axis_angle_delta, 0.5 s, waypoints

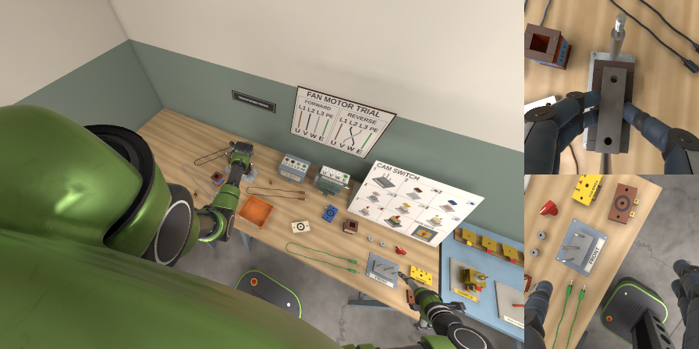R 339 -401 196, 22 -14 -97, -80 -59 -10, 126, tips 0 -75 146, 12 74 147, -12 74 147. L 585 457 113, -2 38 -93, 100 5 0, 18, tips 0 17 144, 12 -18 146, -12 -18 146. Camera 93 35 983, 46 26 -85, 50 -87 0

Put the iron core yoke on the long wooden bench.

right position: 0.0 0.0 0.0; rotation: -0.95 0.29 0.12 0.1; index: 0.0 0.0 0.0; middle: 0.0 0.0 0.0
left position: -0.5 1.0 7.2; rotation: -0.51 0.85 0.16 0.2; gripper: 0.3; thumb: 0.0 -2.0 -0.8; index: 0.0 1.8 -0.7; middle: 0.0 1.6 -0.6
